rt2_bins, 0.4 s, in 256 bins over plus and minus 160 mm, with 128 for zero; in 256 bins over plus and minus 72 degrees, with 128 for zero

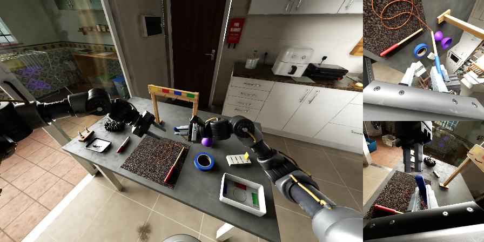R 561 12 235, 37 83 -42, 86 -13 50, 14. L 549 98 231, 3 -72 -69, 47 -60 65, 37. Base. Camera 135 -1 663, 76 -1 -65, -1 -100 0

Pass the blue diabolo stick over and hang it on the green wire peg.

0 150 122 135 136 141 105 254 118 139 118 141 112 117 168 128 128 128
